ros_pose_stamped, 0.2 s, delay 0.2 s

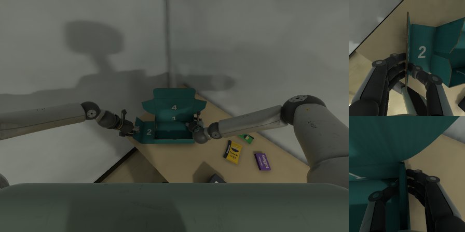R 550 -123 42, 72 1 -69, 0 -100 -1, 4, tips 0 -15 145, 23 6 147, 0 6 146, -23 6 146. L 474 234 60, 20 -29 -94, -4 -96 29, 0, tips 0 9 144, 23 -8 146, 0 -6 146, -23 -5 146. Base. Head 0 57. Camera 124 1 775, 54 0 -84, 0 -100 0
right_pose: {position: {x: 0.5505, y: -0.1233, z: 0.0424}, orientation: {x: -0.920, y: 0.000, z: -0.393, w: 0.004}}
right_gripper: {position: 0.0036}
right_thumb: {thumb_x: 0.0000, thumb_y: -0.0153, thumb_z: 0.1446}
right_index: {index_x: 0.0230, index_y: 0.0056, index_z: 0.1466}
right_middle: {middle_x: 0.0000, middle_y: 0.0060, middle_z: 0.1463}
right_ring: {ring_x: -0.0230, ring_y: 0.0064, ring_z: 0.1456}
left_pose: {position: {x: 0.4742, y: 0.2339, z: 0.0601}, orientation: {x: 0.984, y: -0.006, z: 0.102, w: 0.147}}
left_gripper: {position: 0.0000}
left_thumb: {thumb_x: 0.0000, thumb_y: 0.0093, thumb_z: 0.1441}
left_index: {index_x: 0.0230, index_y: -0.0080, index_z: 0.1465}
left_middle: {middle_x: 0.0000, middle_y: -0.0065, middle_z: 0.1462}
left_ring: {ring_x: -0.0230, ring_y: -0.0053, ring_z: 0.1455}
base: {forward: 0.0000, left: 0.0000, turn_left: 0.000}
head: {pan: 0.000, tilt: 0.995}

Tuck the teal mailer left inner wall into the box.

right_pose: {position: {x: 0.5493, y: -0.1226, z: 0.0379}, orientation: {x: -0.921, y: -0.003, z: -0.390, w: 0.004}}
right_gripper: {position: 0.0000}
right_thumb: {thumb_x: 0.0000, thumb_y: 0.0057, thumb_z: 0.1346}
right_index: {index_x: 0.0230, index_y: -0.0083, index_z: 0.1406}
right_middle: {middle_x: 0.0000, middle_y: -0.0069, middle_z: 0.1403}
right_ring: {ring_x: -0.0230, ring_y: -0.0037, ring_z: 0.1412}
left_pose: {position: {x: 0.4740, y: 0.2193, z: 0.0790}, orientation: {x: 0.991, y: 0.001, z: 0.103, w: 0.086}}
left_thumb: {thumb_x: 0.0000, thumb_y: -0.0039, thumb_z: 0.1374}
left_index: {index_x: 0.0230, index_y: 0.0010, index_z: 0.1436}
left_middle: {middle_x: 0.0000, middle_y: 0.0015, middle_z: 0.1433}
left_ring: {ring_x: -0.0230, ring_y: -0.0003, ring_z: 0.1437}
base: {forward: 0.0000, left: -0.0001, turn_left: 0.000}
